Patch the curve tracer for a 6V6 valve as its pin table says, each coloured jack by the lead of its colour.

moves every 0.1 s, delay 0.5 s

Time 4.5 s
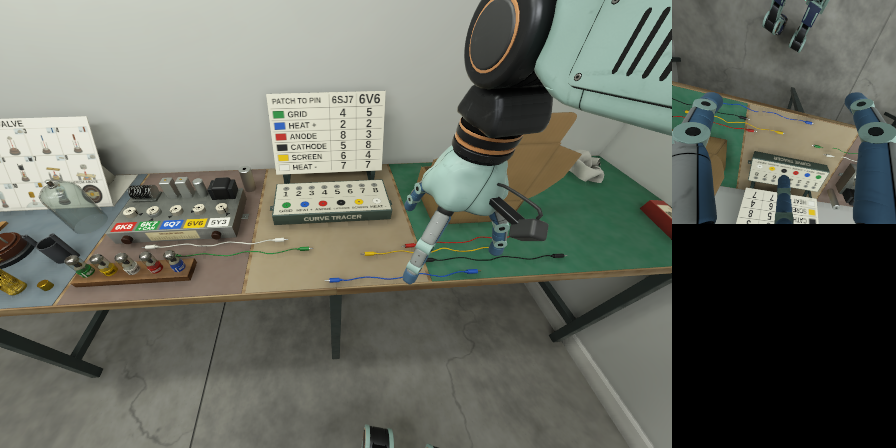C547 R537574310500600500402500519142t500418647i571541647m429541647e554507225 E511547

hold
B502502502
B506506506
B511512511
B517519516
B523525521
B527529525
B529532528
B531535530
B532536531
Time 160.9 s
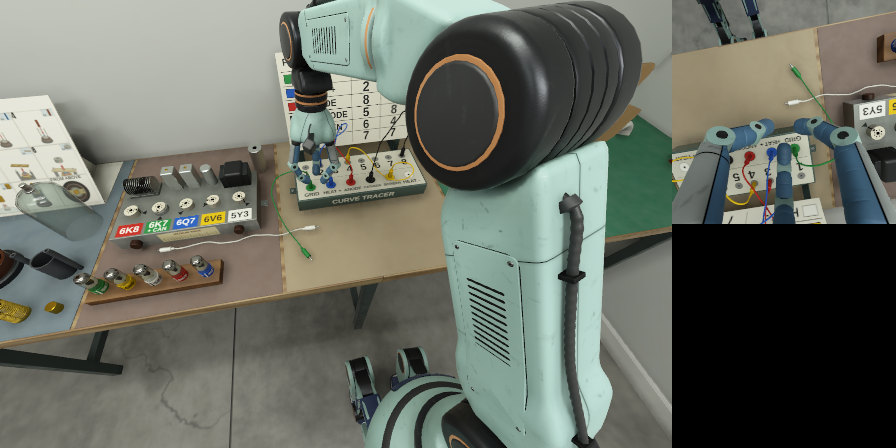C556 R487608347507595470417522552027t500479646i519511646m482511646e523528294 E490556

R480547494497501486500
R490537497499500495500
R497521499
hold
hold
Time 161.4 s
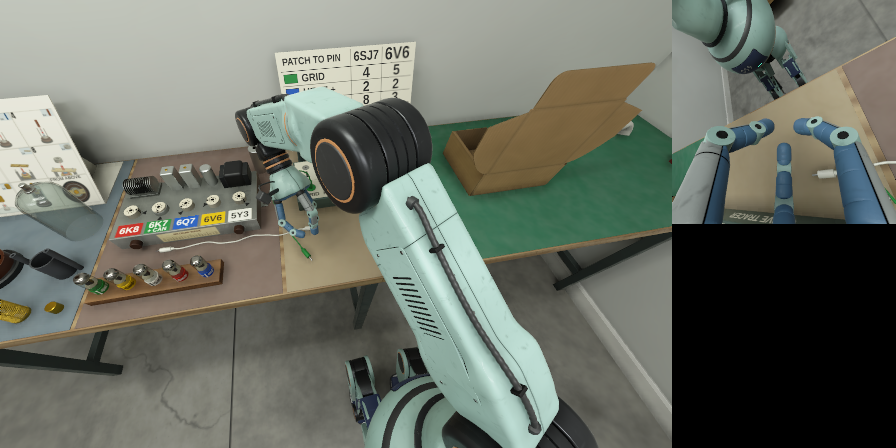C556 R479633330546567441453574548027t500479646i519511646m482511646e500559306 E490556

hold
R504504503500502500500t500503499i496498499m503498499
R508509505500503500500t500510496i488493494m512493494
R506511504t500504499i494497498m506497498
R502511501500501500500t500509496i488493494m512493494
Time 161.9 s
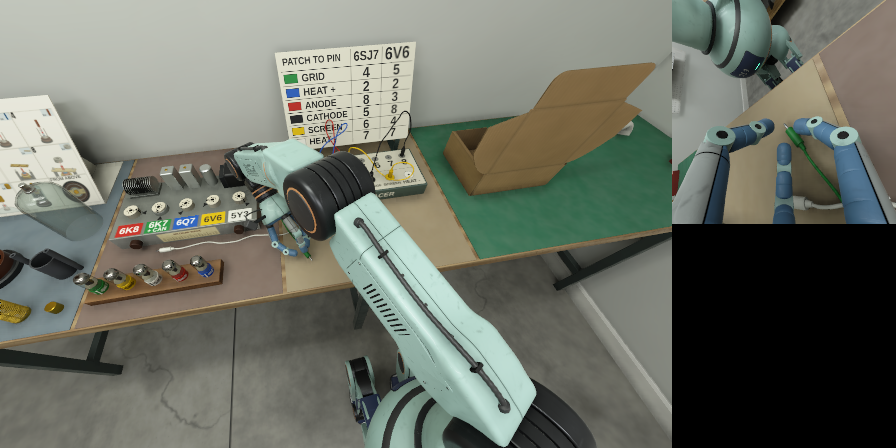C556 R475645329551561440460579547027t500479646i519511646m482511646e495569308 E490556

R500509500t500495503i506504504m494503504
R500507500i508505504
Ri510509506m491507505
Ri506506503m496503502
Ri504504502m497503501
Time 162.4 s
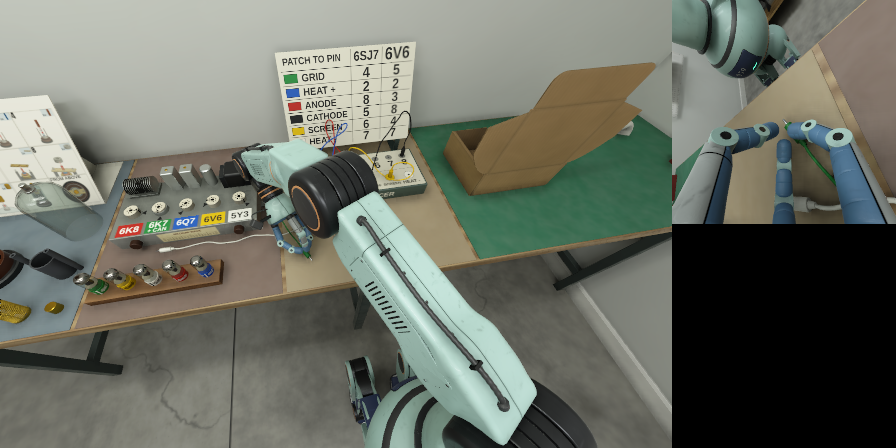C556 R477649330549562439461579548010t500485644i511506643m490506643e496571310 E490556

Ri504504502m497503501
Ri490496499m510495499
Ri484492491m517492491
hold
Ri487496492m512496492
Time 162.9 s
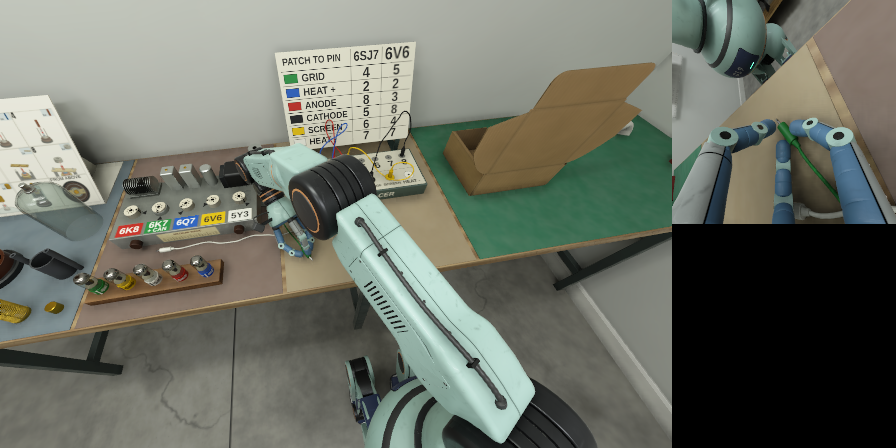C556 R477651330549561438462579548020t500481647i515508646m485508646e496572310 E490556

Ri488500495m511500495
Ri489501496
hold
hold
Ri488499495
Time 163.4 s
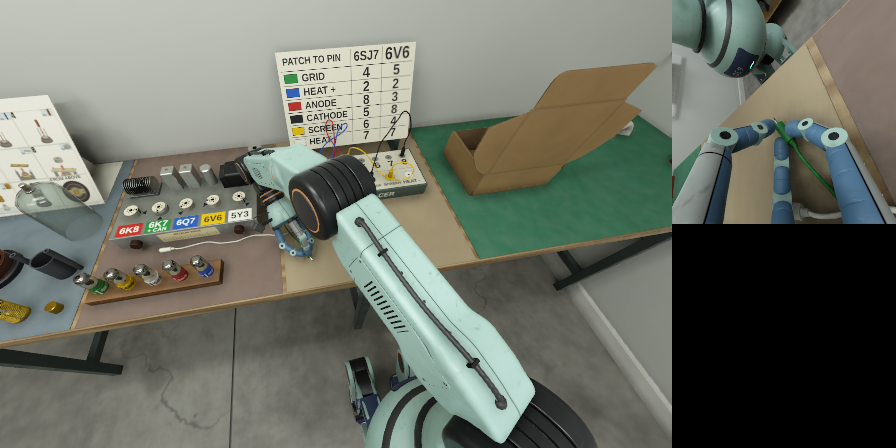C556 R477651330549562438462579548013t500480647i512502644m489502644e496572310 E490556

hold
hold
R502484509499500504500
R505468519499500510500
R513462532499501521500
R522464543498501530500
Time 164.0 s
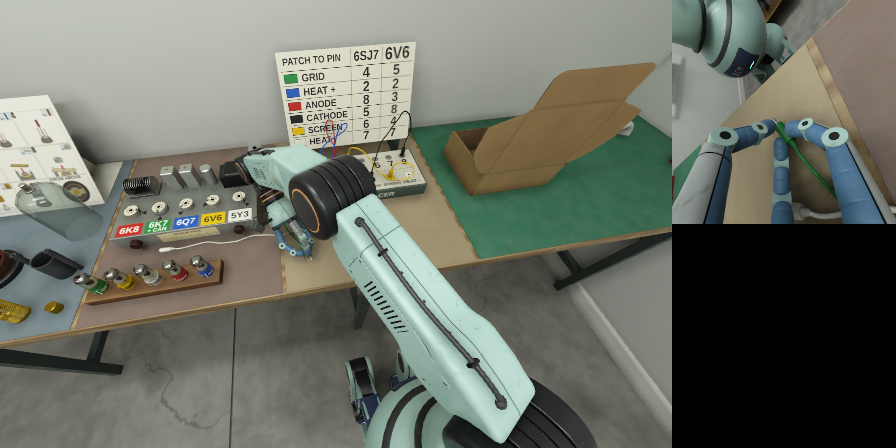C556 R477651330549562438462579548013t500481647i512503645m489503644e496572310 E490556

R529471549499499536500
R533479551501497539500
R533483550505495538500
R532486548509493537500
R531486546513491536500
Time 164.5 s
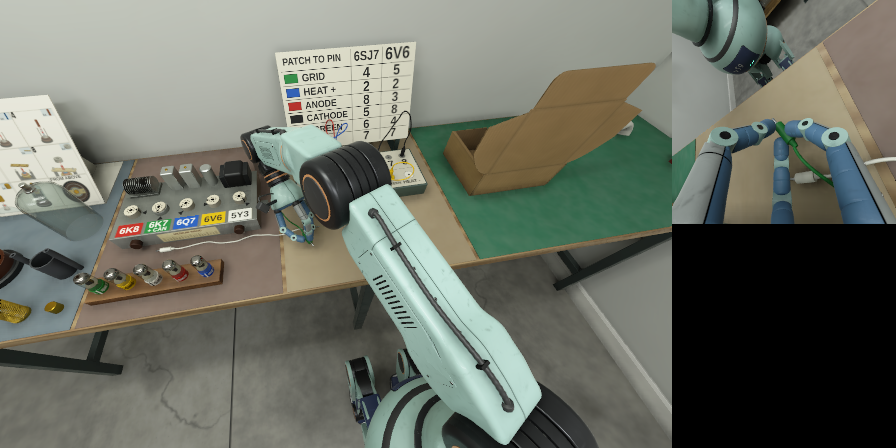C556 R481639341533570437445569547013t500481647i512503645m489503644e508563314 E490556

R531486546517490534500
R530486546520490532500
R530487546523489529500
R532487548527488526500
R532490548530489524500
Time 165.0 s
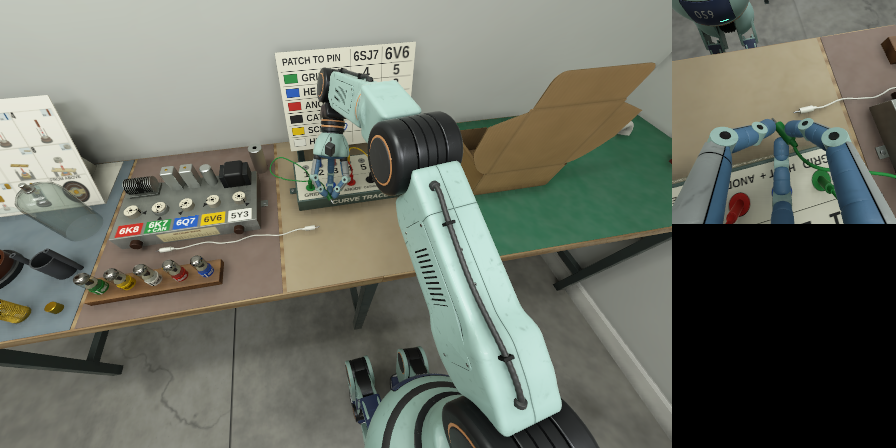C556 R496628368484581443410512543013t500480647i512503645m489503644e531560321 E490556

R529504546529490519500
R527519542526491515500
R516531527516495508500
R505534511
R500522502
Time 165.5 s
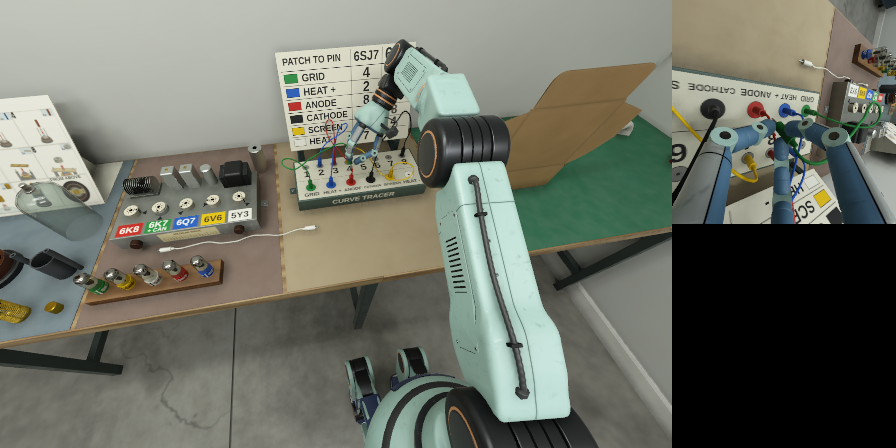C556 R512621394447580470415449513013t500480647i512503645m489503644e549567326 E490556

R500508500500500500500
R500502500
hold
hold
hold
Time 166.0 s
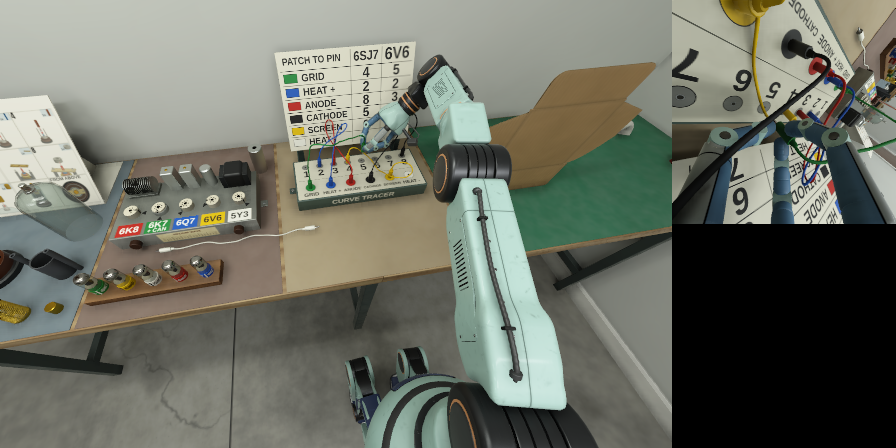C556 R521632409435575488426434487013t500480647i512503645m489503644e556581330 E490556

hold
R499502500499500502500
R499504501498501503500
R499505501
R499505500
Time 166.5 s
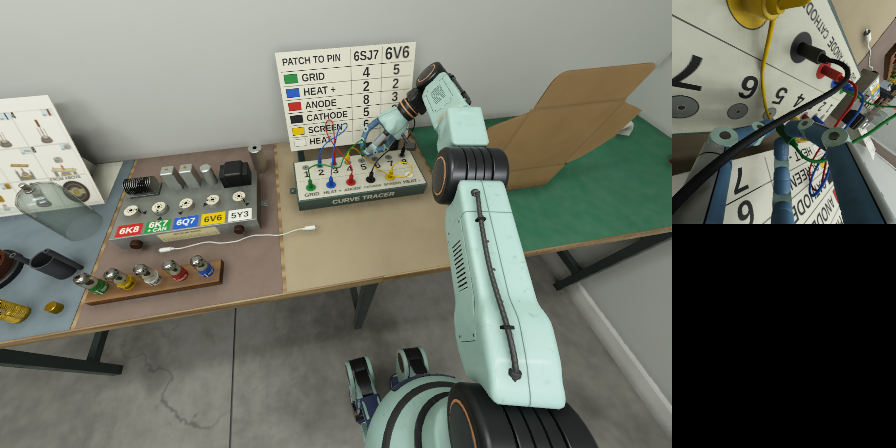C556 R521633409435575488426434487013t500480647i512503645m489503644e556581330 E490556

R499505499500500501500
R500506500
hold
R500502500
hold
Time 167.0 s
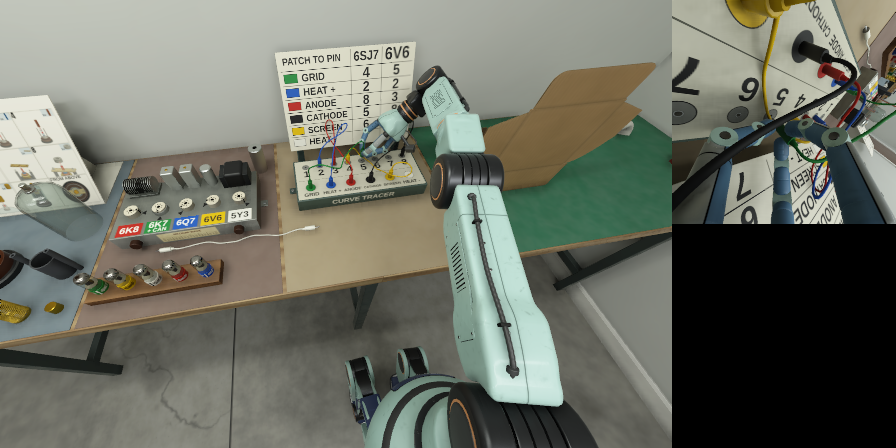C556 R520635409433573487428432489013t500480647i512503645m489503644e556585331 E490556

hold
hold
hold
hold
hold
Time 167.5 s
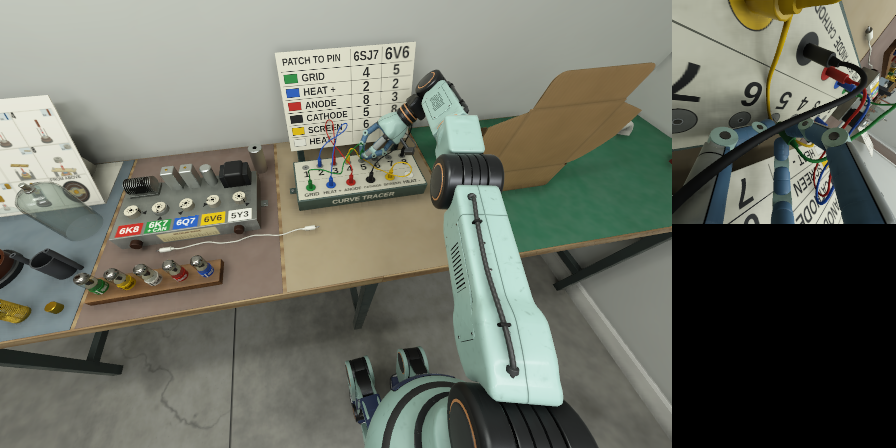C556 R520636409432573487428431489013t500480647i512503645m489503644e556586331 E490556

hold
hold
hold
hold
hold
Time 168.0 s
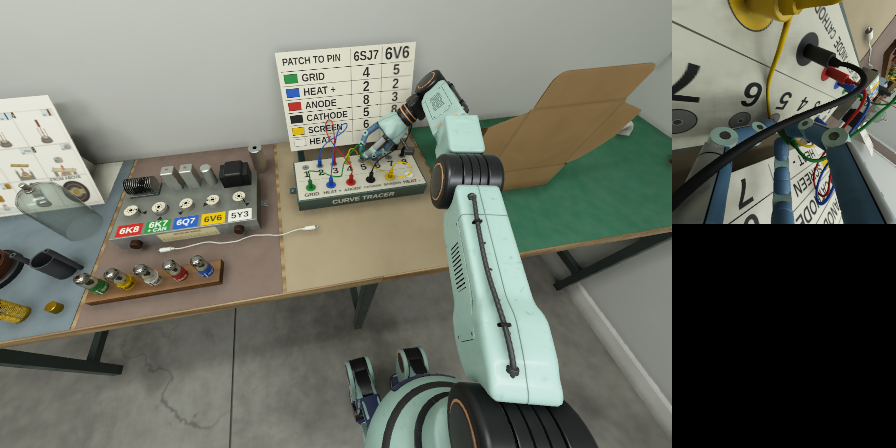C556 R520636409432573487428431489013t500480647i512503645m489503644e556586331 E490556

hold
hold
hold
hold
hold
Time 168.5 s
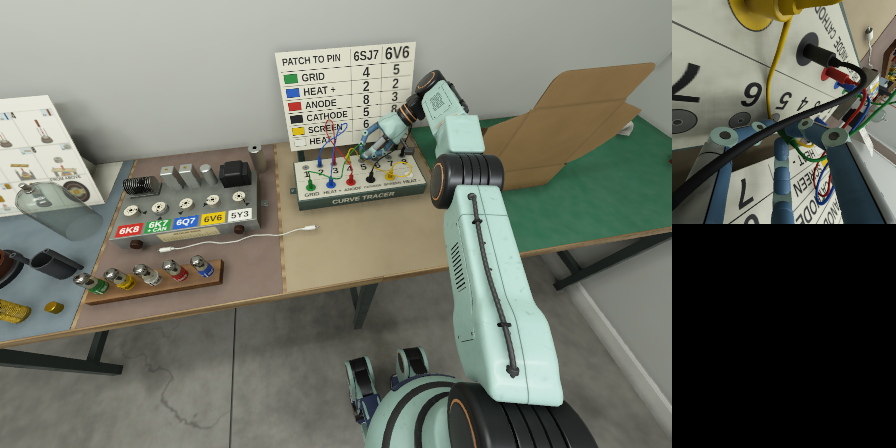C556 R520636409432573487428431489013t500480647i512503645m489503644e556586331 E490556

hold
hold
hold
hold
hold
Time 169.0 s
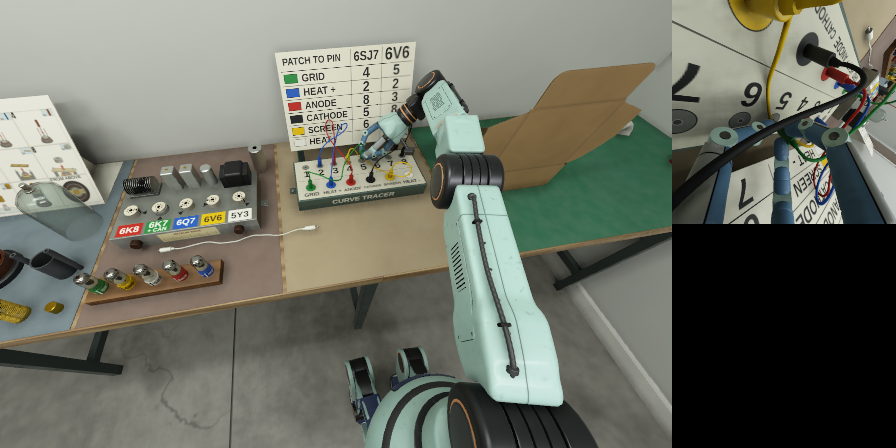C556 R520636409432573487428431489013t500480647i512503645m489503644e556586331 E490556

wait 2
R500502500
R500504500
R500505501
R500506501
R500506500
hold
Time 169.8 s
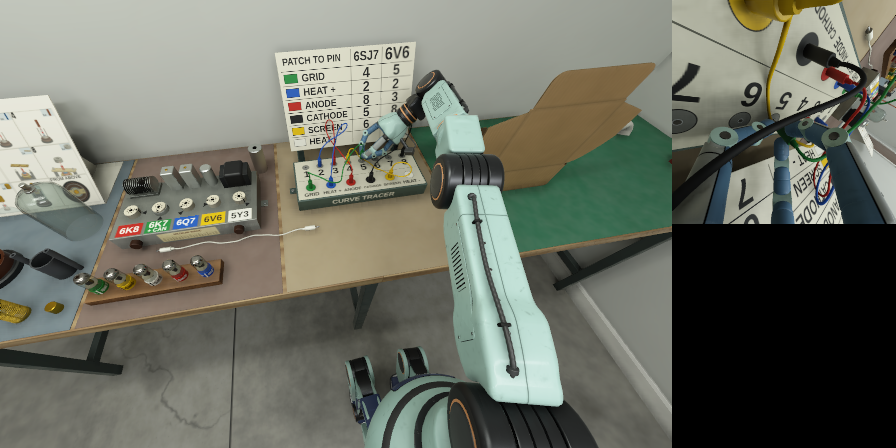C556 R520637409432573487428431489013t500480647i512503645m489503644e556586331 E490556

hold
hold
R500502501i494499498m506499498
R500501501500500499500i499500500m500499500
R499500500501500493500t500498500i502501500m498501500
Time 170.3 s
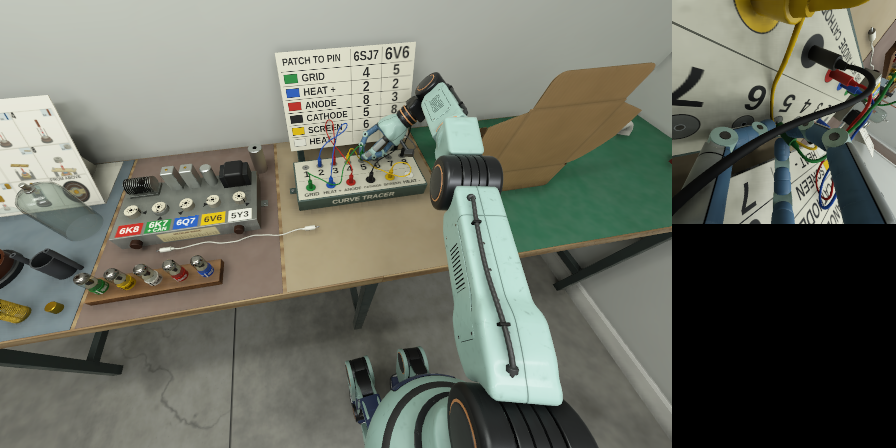C556 R520638409432572487428431488013t500481647i511504645m488504645e556586331 E490556

R498499500503500486500t500495500i503502500m497502500
R496497499504500482500m497502499
R496496499503500481500m498502500
R496496500503499482500t500499500i503502500m497502500
R495497500504499482500t500501500i503503501m497503502
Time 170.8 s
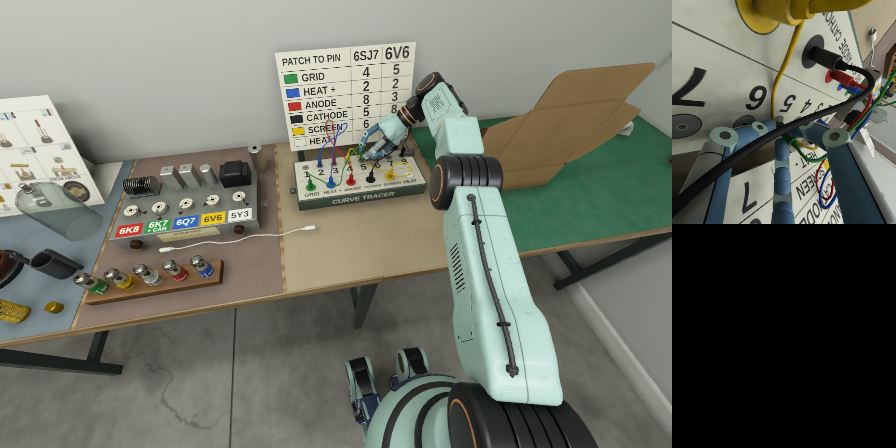C556 R521638409435575488426434488015t500481647i513505645m487504645e555584330 E490556

R495498499504500482500i503504501m497504502
R496498499503500483500t500501500i502503501
R498499500502500489500i502502501
hold
Rm499501500
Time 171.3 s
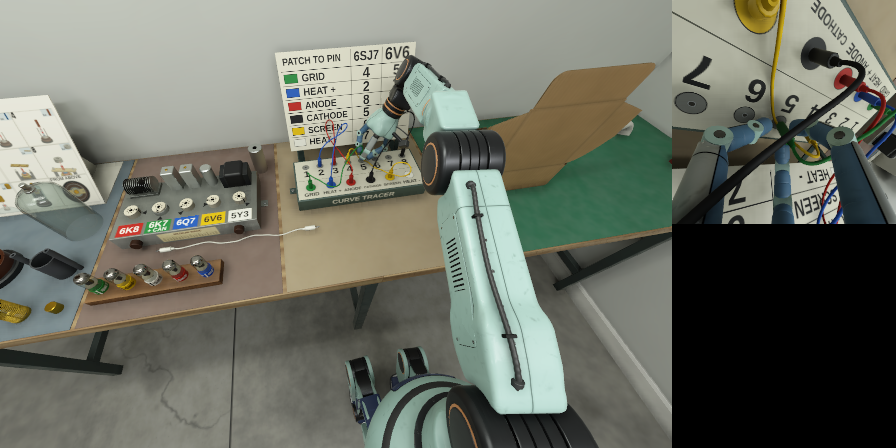C556 R519637409464593493409463483024t500476647i517508645m483507645e546569327 E490556

hold
hold
hold
hold
hold
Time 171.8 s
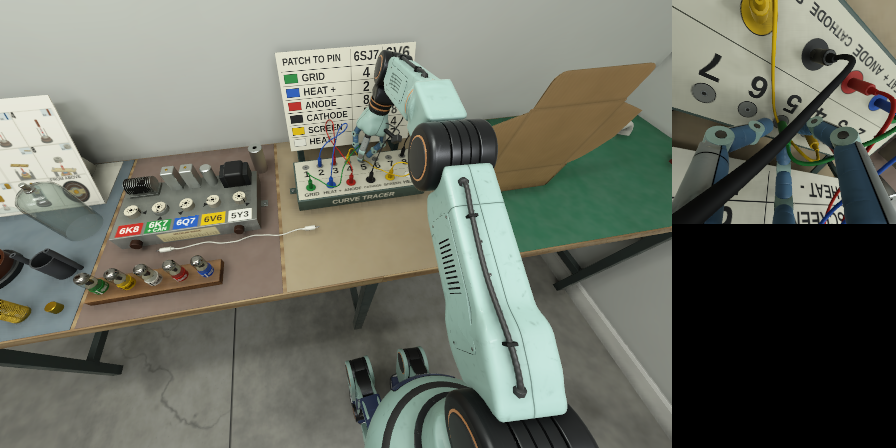C556 R519637409480598496404479483028t500477647i519511647m481510646e541566325 E490556

R500501499t500503500i497499500m502499500
Rt500506500i495498500m504498500
R500500499i495497500m504498500
Rt500506500i495497500m504498500
Rt500505500i495497500m504498500
Rt500506500i495497500m504498500
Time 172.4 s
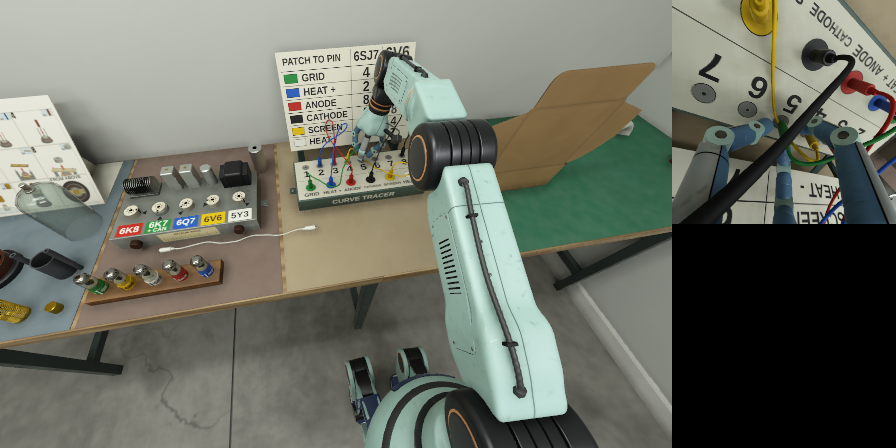C556 R519637409479598496404479483028t500478647i519511647m481511646e541565325 E490556

Rt500506500i495497500m504498500
Rt500500499i499499500m504497500
Rt500507496i491495495m508495496
Rt500519490i477487484m521488486
R500503500t500528483i467481473m531482474
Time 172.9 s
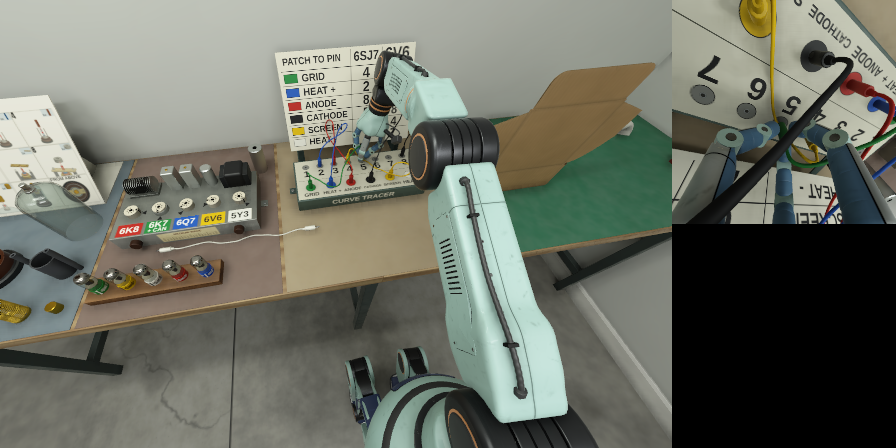C556 R519637409479598496404479483012t500487647i512507647m487508647e541565325 E490556

R500506500t500522487i473484479m526485481
R499508500t500522487i472483478m527484480
R499510500t500524484i469482474m530483476
R499512500t500527482i466480470m532481472
R499514500t500528481i465479468m534480470
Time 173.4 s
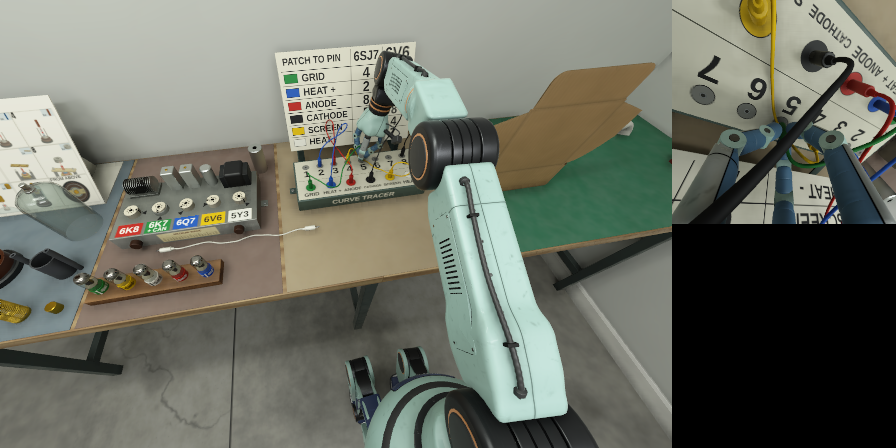C556 R519637409480598496404479483007t500490646i509506647m489506646e541565325 E490556

R499513500
hold
R498508500
R498503500
R499501500
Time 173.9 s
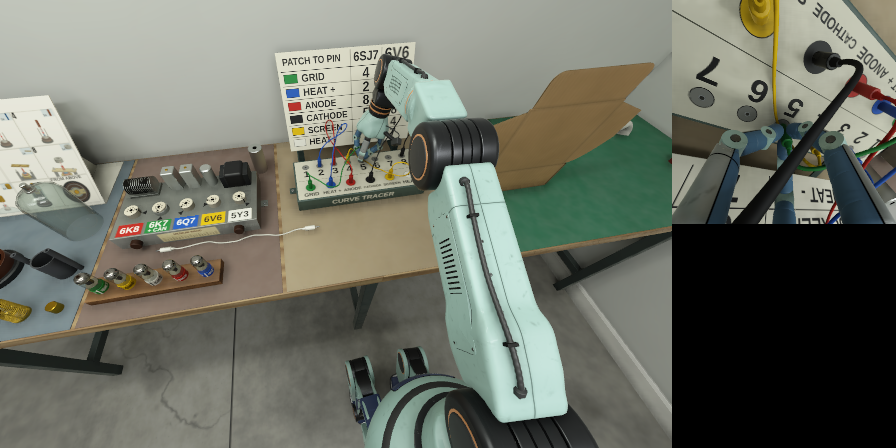C556 R519639409479598497404479482006t500491645i509506647m489507646e540565326 E490556

R499499500
R499499500
hold
hold
R499498500t500532476i461477460m538478463
R499496500t500533475i460477459m539478461
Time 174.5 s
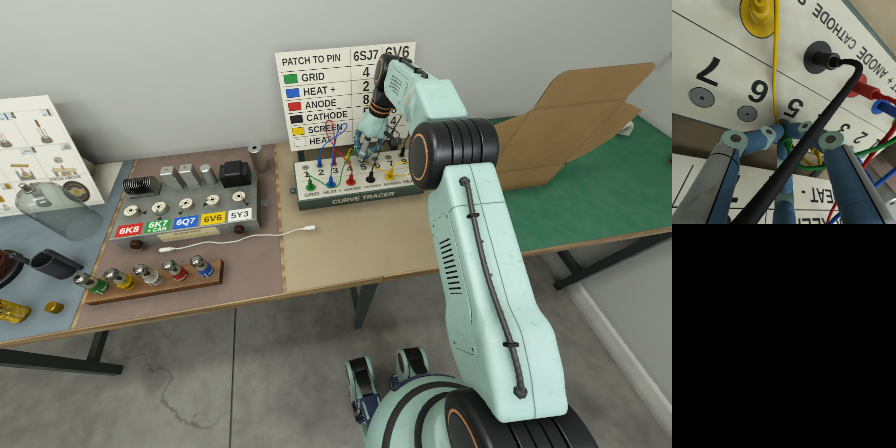C556 R519638409480598496404479483006t500491646i509506647m489506646e541565325 E490556

R499494500i460477458
R499492500
R499490500
R499491500i460476458m539478460
R499493500
R500493500t500528480i464478466m535480468
R500487500t500524484i469481473m530482475
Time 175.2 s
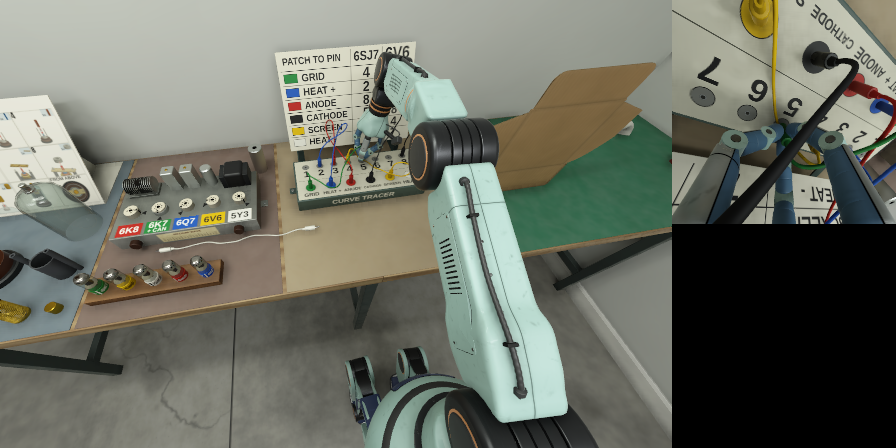C556 R519637408480598496404479483006t500491646i509506647m489506646e541565325 E490556

R500481500
R500478500
R501480500
R501488500
R500496500
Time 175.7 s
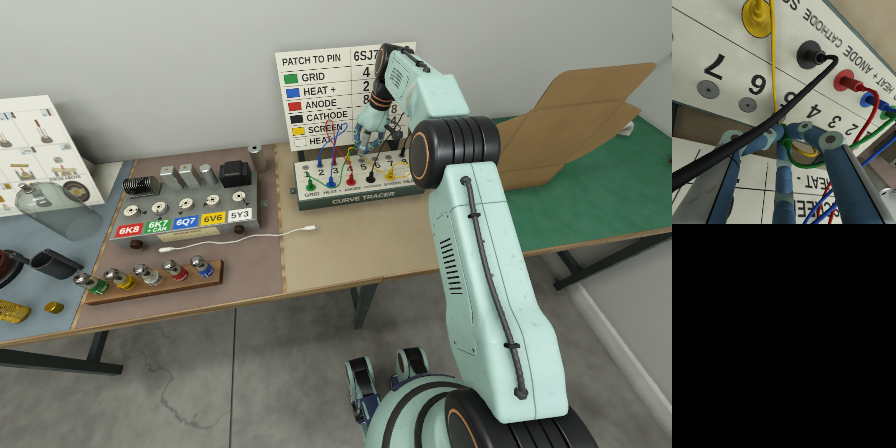C556 R519631409479598496404479483006t500491646i509506647m489506646e541564325 E490556

hold
hold
R498505490
R496510480
R497514483t500526483i467480471m532482473
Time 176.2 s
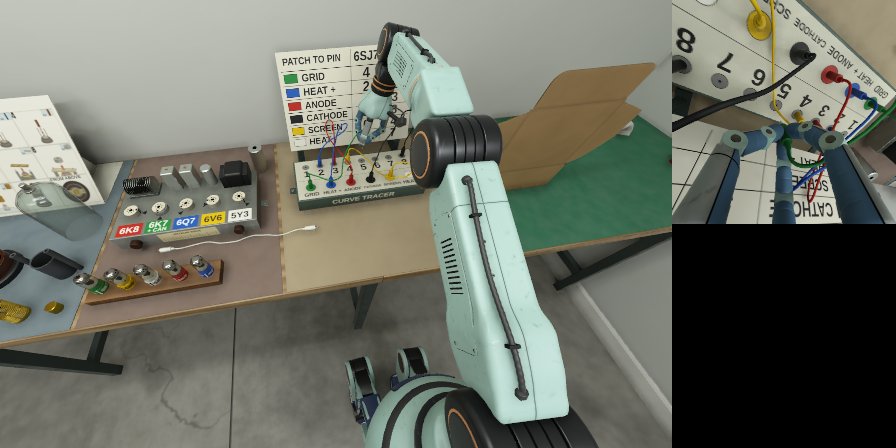C556 R519623409480598496404479483006t500491646i509506647m489506646e541564325 E490556

R499518494t500529480i464478466m535480468
R500521501t500528480i464479467m535480469
R500519503t500524484i469481473m530482475
R502511511
R504504519
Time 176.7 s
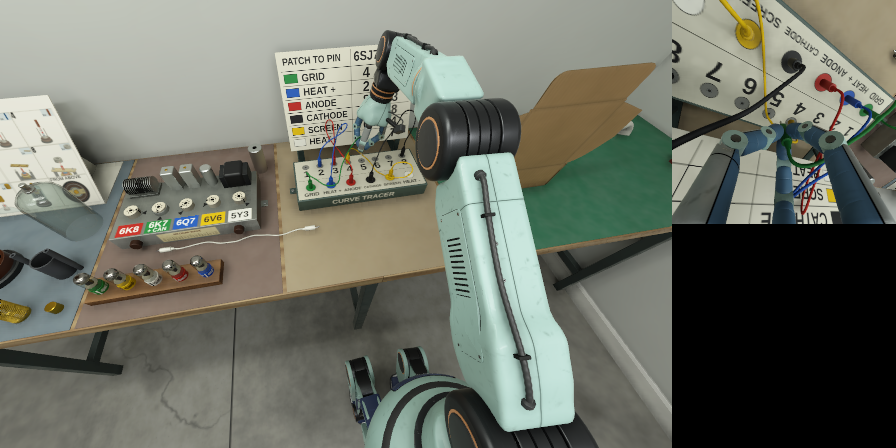C556 R518627403479598496404479483006t500491646i509506647m489506646e540554320 E490556

R504502514
Rt500526483i467480471m532482473
hold
Rt500524484i468481473m531483475
hold
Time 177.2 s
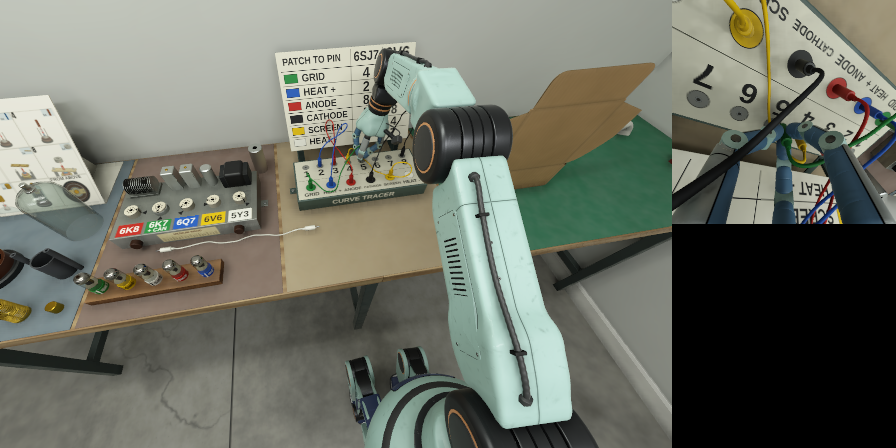C556 R519635408480598496404479482006t500491646i509506647m489506646e541562324 E490556

hold
hold
R501501501
R501502501
R501504500
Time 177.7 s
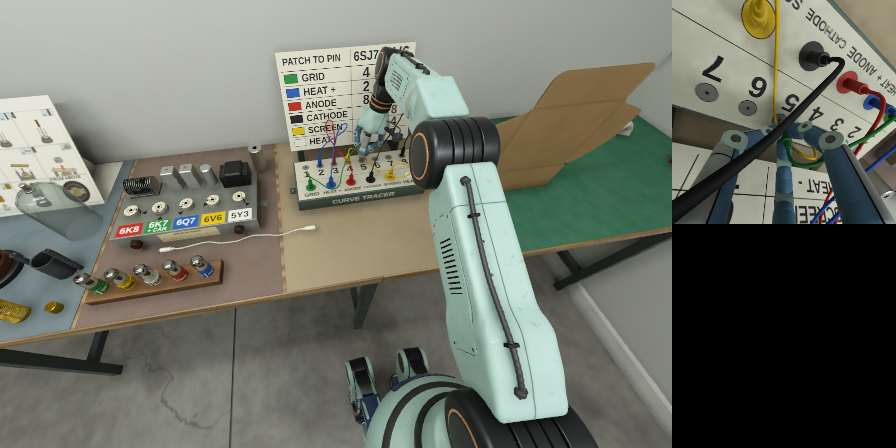C556 R519635409479598496404479483006t500491646i509506647m489506646e541564325 E490556

R500505500
R500505500
R500505500t500526483i467480471m532481473
R500505500t500529480i464478466m535479468
Rt500532476i461477460m538478463
Rt500533474i460476457m539477460
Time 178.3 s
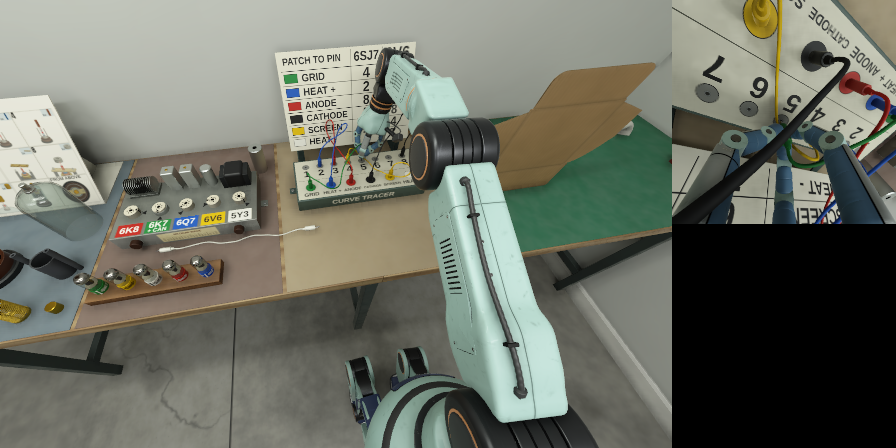C556 R519636409479598496404479483006t500491646i509506647m489507646e541565325 E490556

Ri460476458
Rt500532475
hold
R500498501
R500493501
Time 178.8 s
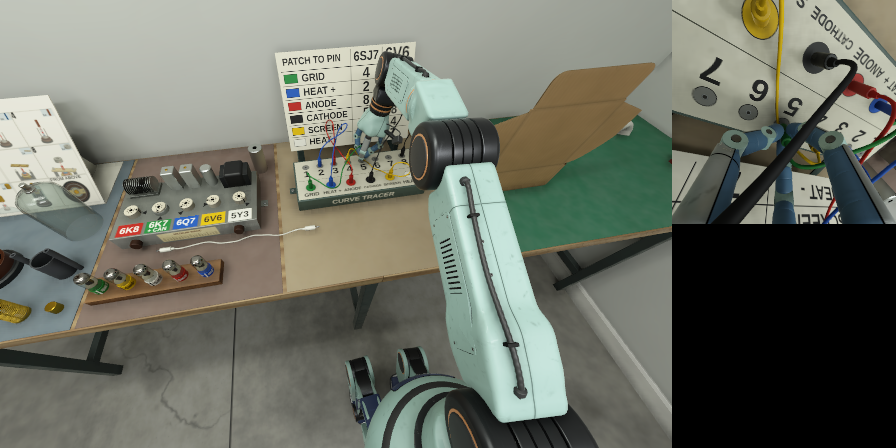C556 R519637409479598496404479483005t500492645i509506647m489506646e541565325 E490556

R500489500t500530477i462477461m537479464
R500486500t500531477m538478463
R500487500m537479464
R500485500t500526482i467480470m532481472
R500484500t500524484i469481473m530482475
R501485501
R508492506
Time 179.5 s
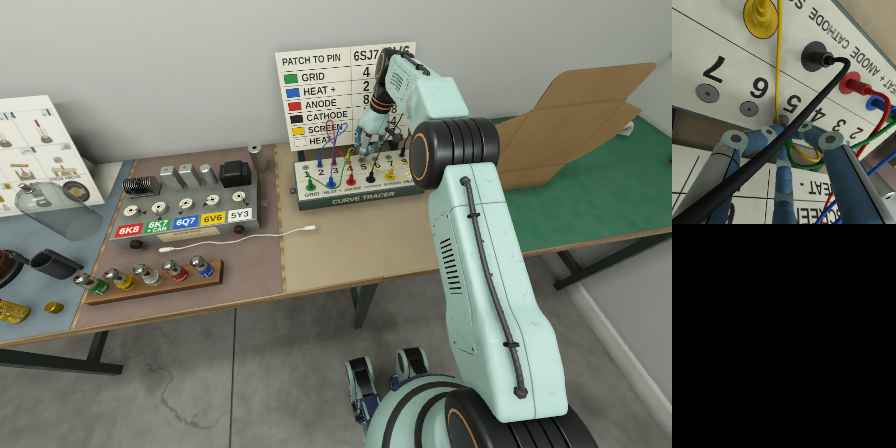C556 R519634409479598496404479483006t500491645i509506647m489506646e541564325 E490556

R514500510
R511510508t500526483i467480471m532482473
R504516503t500524484i469481473m531483475
R500518500
R499517499
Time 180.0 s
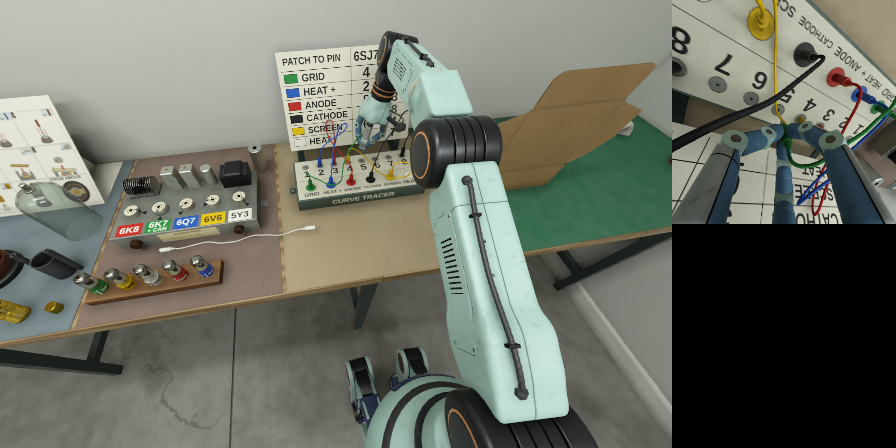C556 R520626409480598496404479482006t500491646i509506647m489506646e542566326 E490556

R492511495
R485504490
R488500491t500526483i467480471m532481473
hold
Rt500524484i468481473m531483475
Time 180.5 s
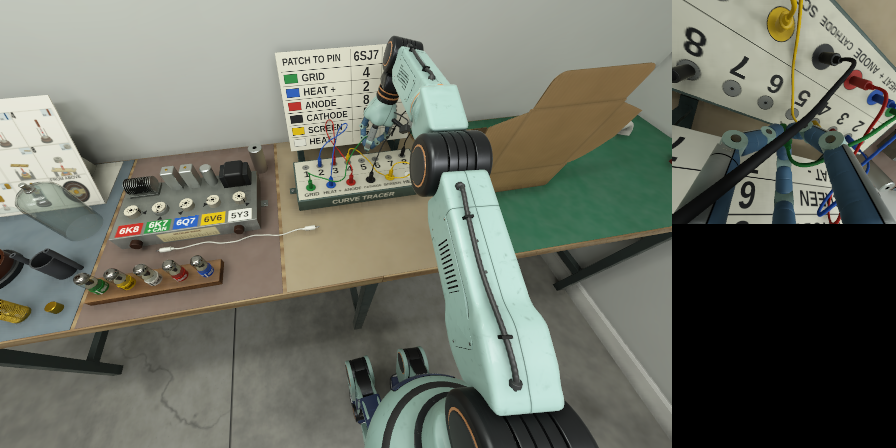C556 R524633412479598496404479483006t500491646i509506647m489506646e543572328 E490556

hold
hold
R500502500
R500504500
R500505500
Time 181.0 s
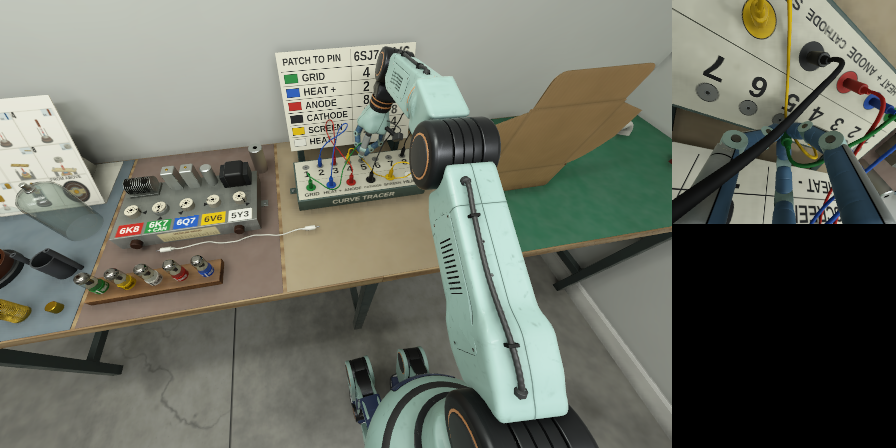C556 R519635409480598496404479483006t500491646i509506647m489506646e541565325 E490556

R500504500
R500505500
R500506500t500527481i465479468m534481470
Rt500530478i462478463m537479465
Rt500533474i460476457m539477460
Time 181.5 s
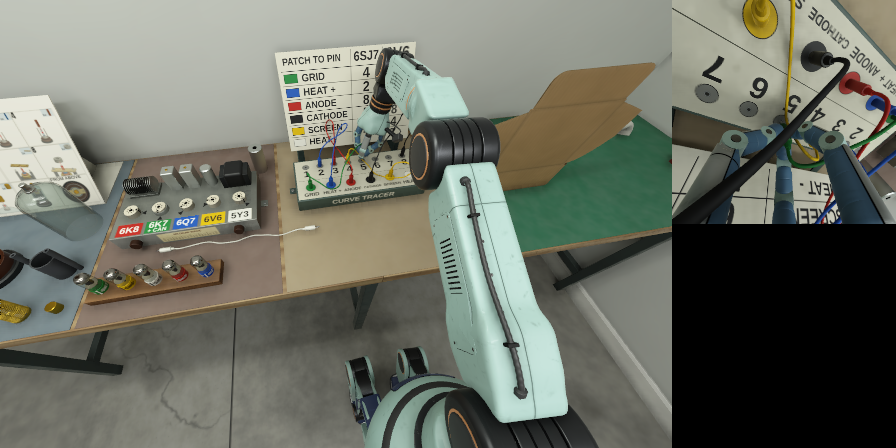C556 R519636409479598496404479483006t500491646i509506647m489506646e541565325 E490556

Ri460476458
Rt500532475
R500502501
R500505501
R500508501
R499510500
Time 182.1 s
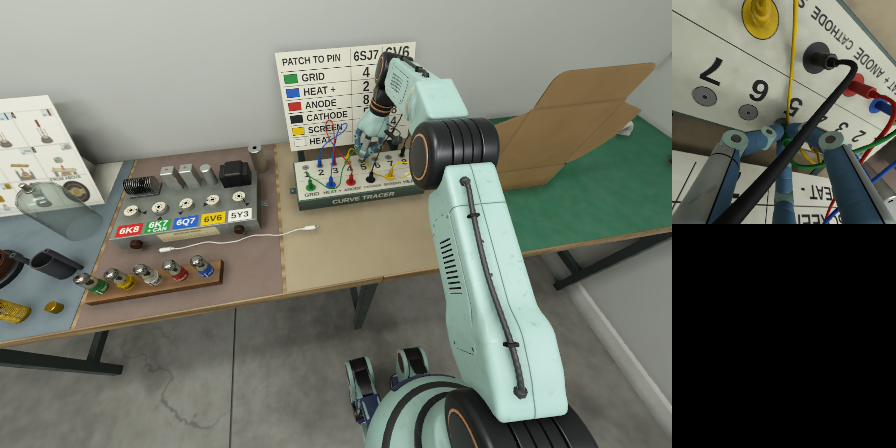C556 R519637409479598496404479482005t500492645i509506647m489506646e541565325 E490556

R499512500
R499512501
R500513501
hold
hold
R499508500
